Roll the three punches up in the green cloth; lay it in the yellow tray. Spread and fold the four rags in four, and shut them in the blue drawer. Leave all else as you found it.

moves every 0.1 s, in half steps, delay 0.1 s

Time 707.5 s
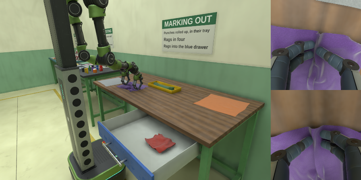C519 R505620610500600500420500440013t500485643i512516644m488516645e449535529 L472620651500600500577500564004t500510643i512489644m488489644e383535612

Ri500502501m500501501
Rt500497501 Lt500503502
Ri500502501m500502501 L497506500
R500506497t500497502i500502502 Lt500505502i500497502m500497502
Rt500496502i500504502m500503502
Rt500501500i500500501m500500501 Lt500506502i500497502
R499508499t500506498i500496499m500495499
Rt500508497i500495499m500494498 Lt500505502i500496502m500497502
R499506499t500509497i500494499m500493498 L497506500t500503501i500497501m500498501
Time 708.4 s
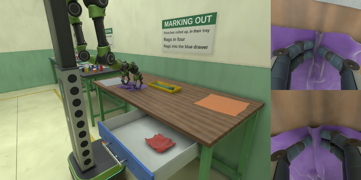C519 R505620610500600501420500440010t500487643i512514644m488514645e449535530 L472619651500600500577500564007t500512644i512489645m488488645e383535612

Rt500508497i500494499m500493498 Lt500503502i500497502
R501504499t500507497i500494498m500493498 Lt500502501i500498501
R501506499t500506498i500494499 L497506500t500498499i500501500m500502500
Rt500504499i500496500m500496500 Lt500493497i500505498m500506498
Rt500503500i500497500m500498500 Lt500492497i500506498m500507498
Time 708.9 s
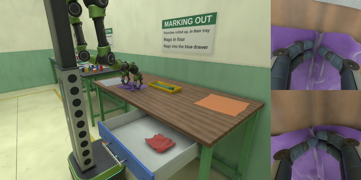C519 R505620610500600500420500440000t500494641i512509643m488508643e449535530 L472619652500600500577500564006t500512644i512488645m488488646e383535612

Rt500502500i500498500m500498500 L500506500
Rt500501501i500499501m500499501
R499508499t500499501i500500501m500500501 Lt500497499m500503500
Rt500497501i500501501m500501501 L500506500t500498499i500502500m500502500
R499508499t500498501 Lt500496499i500503500m500503500
R499506499t500499501i500500501 Lt500494498i500504499m500504499
Rt500502499i500499500m500499500 Lt500492497i500506498m500506498
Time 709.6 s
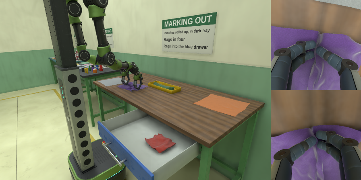C519 R505620610500600501420500440000t500493643i512509644m488508644e449535530 L473620652500600500577500564000t500508643i512492645m488491645e383535612

Rt500508497i500494499m500494498 Lt500489495i500508497m500509497
Rt500512494i500490497m500490496 Lt500487493i500511496m500511496
R501506499t500514493i500489496m500489496 L499506501t500485492i500513495m500513495
Rt500514492m500489495 Lt500484492
Ri500489495 Lt500484491
R500508497m500489495 L500506500
Rt500514493i500489496 Lm500513494
